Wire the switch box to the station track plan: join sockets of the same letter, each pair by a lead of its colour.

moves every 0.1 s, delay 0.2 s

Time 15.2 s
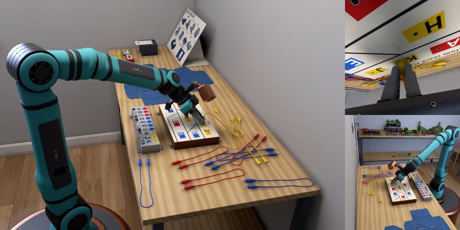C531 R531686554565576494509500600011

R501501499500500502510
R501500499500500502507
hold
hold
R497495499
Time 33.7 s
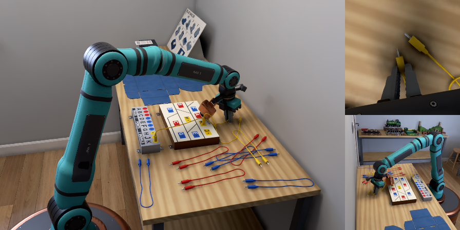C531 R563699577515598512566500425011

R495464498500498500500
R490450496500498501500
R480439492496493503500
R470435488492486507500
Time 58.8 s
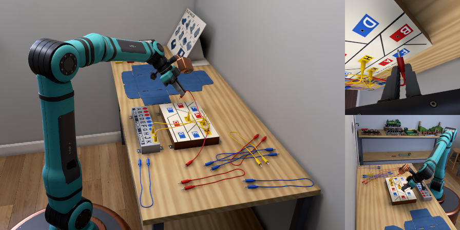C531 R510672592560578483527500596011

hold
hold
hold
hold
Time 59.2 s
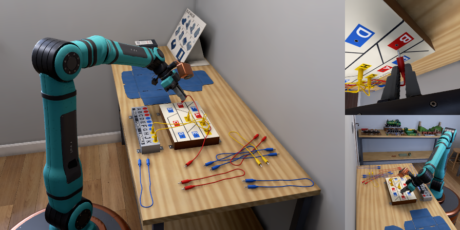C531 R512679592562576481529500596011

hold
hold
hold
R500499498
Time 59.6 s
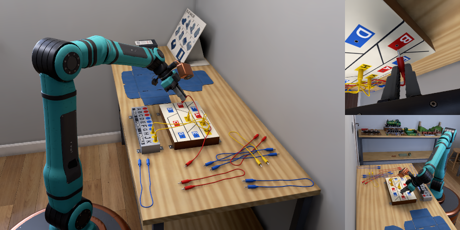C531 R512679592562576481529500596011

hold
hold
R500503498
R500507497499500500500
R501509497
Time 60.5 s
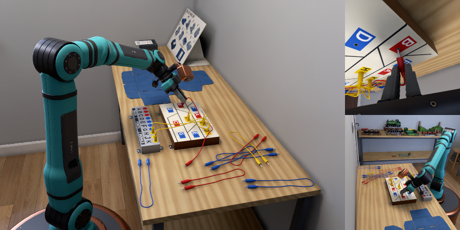C531 R512681592562576481529501596011

R499503498
R497502499
R494501500
R492500500
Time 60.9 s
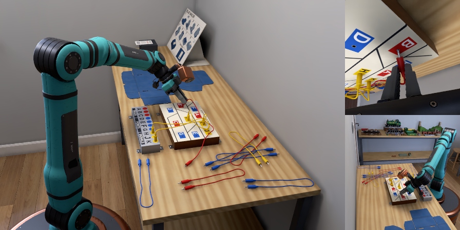C531 R513682592562576481529500596011

R491500501
R490501500
R490501501
R491502501
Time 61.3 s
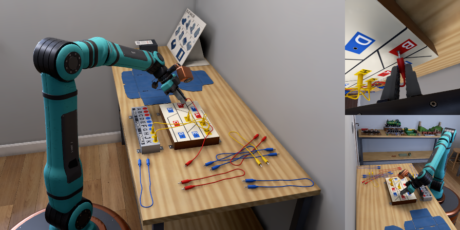C531 R512682592563575481529500596011

R493503500
R495503500
R496504499
R498506499
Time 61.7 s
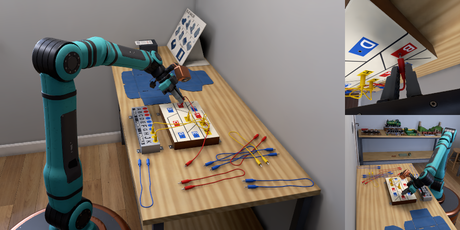C531 R509682593562576481529500596012

R499509498
R499512498
R500515498
R500516498
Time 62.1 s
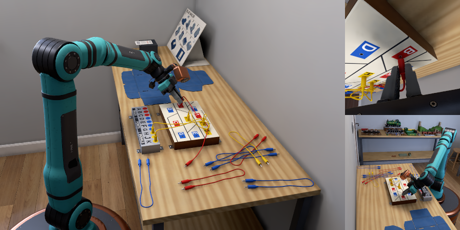C531 R508683593562576481529500596011

R501514498
hold
hold
R502505498
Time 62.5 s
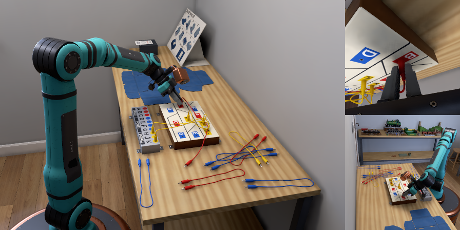C531 R508685593563575481529500596011

R502500498500500502510
R502499497500500502507
R500495498
R494488499
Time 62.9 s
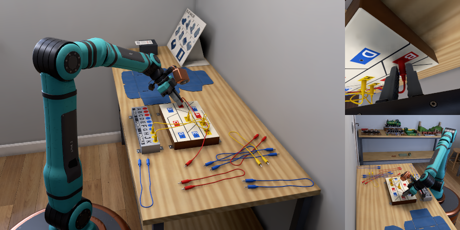C531 R508686593563576481529501596021

R489484502
R484477503
R480470503
R482464496
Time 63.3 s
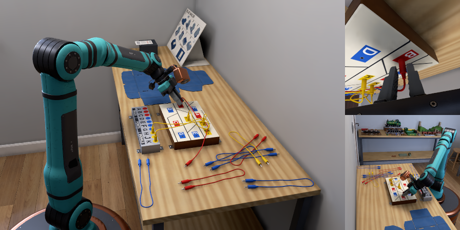C531 R508684593562576481529501596018

R486460486501499501504
R495463467501494505500
R501469450502487510500
R508478435502481515500
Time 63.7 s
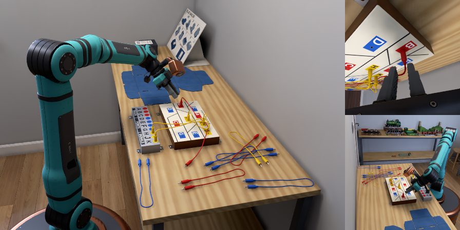C531 R503676594562576481529501596019

R511485427503476518500
R513492424502474520500
R514495424500472520500
R515499424498471521500
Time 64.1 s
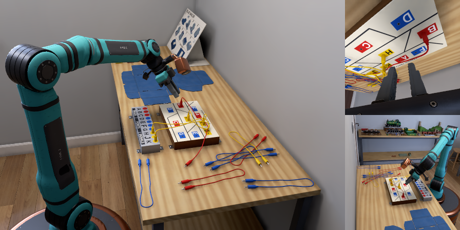C531 R503667576553585492513501599022

R515501425497471521500
R515503426495471521500
R515505426493471521500
R515508427491470520500
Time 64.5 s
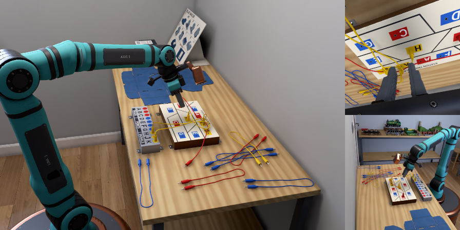C531 R507666555535593504486501599022

R515510428490470520500
R514514429488470519500
R513516432487471518500
R511519438486474516500
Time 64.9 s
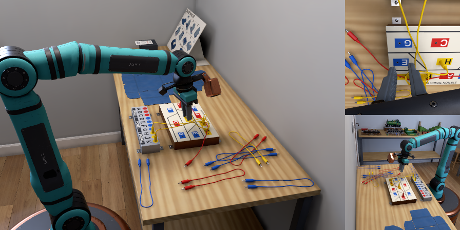C531 R512668533512599505456501590022

R510521447487477513500
R507522459490483509500
R504521470493489506500
R501516482495494503500
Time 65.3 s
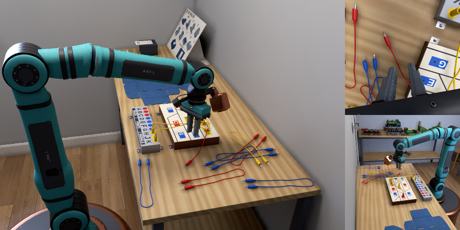C531 R516674510492599492430500571022

R500511490
hold
hold
hold
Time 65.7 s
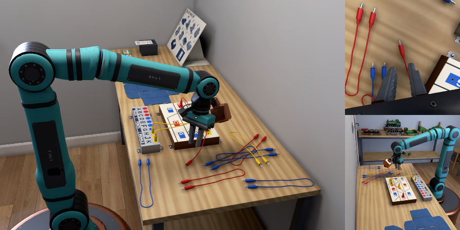C531 R517680503488598486423500564022

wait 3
R499499501
R498499501
hold
hold
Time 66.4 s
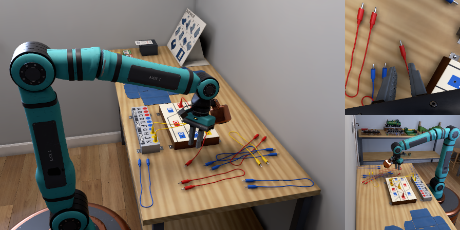C531 R517681503488598485423500564022

hold
hold
R498507499
R496517497501499500500
R494528496501498500500
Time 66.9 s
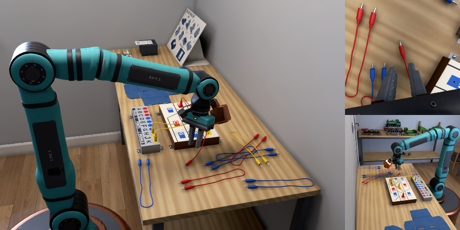C531 R517681503488598485423501564022

R493534494
R492536494
R494533494
R495526496
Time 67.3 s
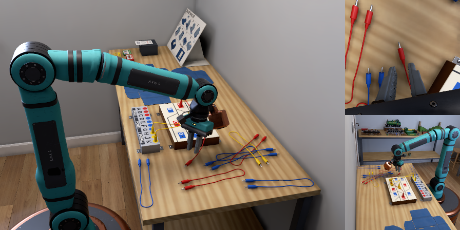C531 R516687502488598485422500563022

R496519497
R498510498
hold
hold
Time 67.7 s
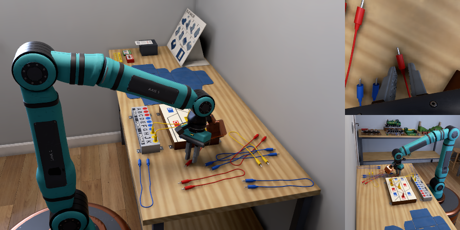C531 R514697501488598485422500562022

R499500500500500500478
hold
hold
hold
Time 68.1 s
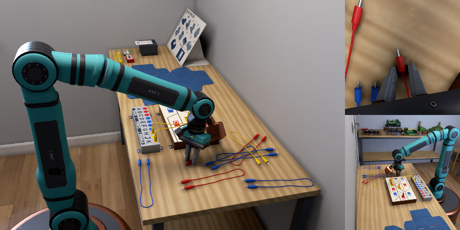C531 R514699500488598485422500562012

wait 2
R499491500
R499482501
R497467504
R493456511501500499500
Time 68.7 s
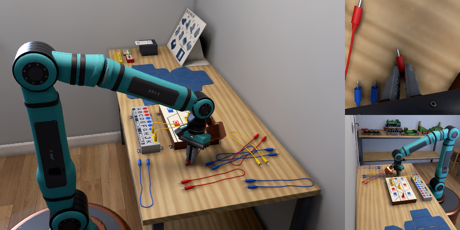C531 R514698500488598485422500562011

R485447524503503497500
R477445538506505495500
R469450550510509491500
R464458559514512488500
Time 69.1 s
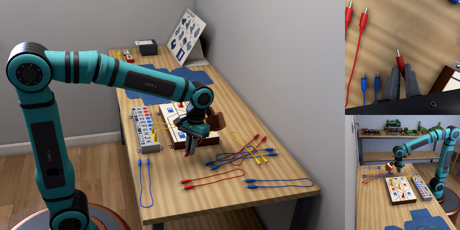C531 R513687503489598486422500563011

R461467564517515485500
R460475567518516483500
R459481569518516482500
R460486569518516480500
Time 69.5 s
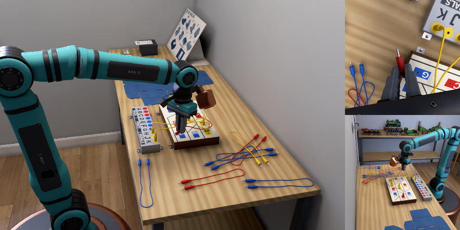C531 R503673520500600498429501571011

R461489566517516480500
R463492563516516480500
R465495559514515481500
R467498556513514481500
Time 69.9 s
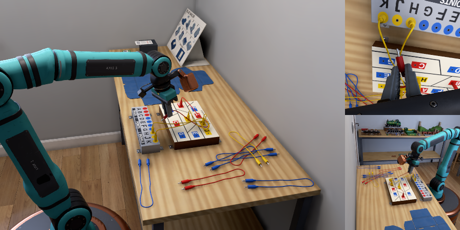C531 R492668541521597512443502582011

R469500555512514481500
R470503553511514480500
R470505553510514480500
R472510551509513480500
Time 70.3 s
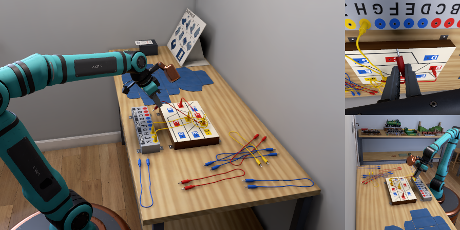C531 R483667556541589518456502590011

R475515548508511481500
R480521540506509485500
R486524529505506490500
R491522518
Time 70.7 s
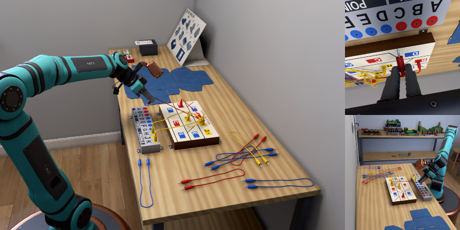C531 R475670574564575517472501596012

R494516510
R495509505
hold
hold
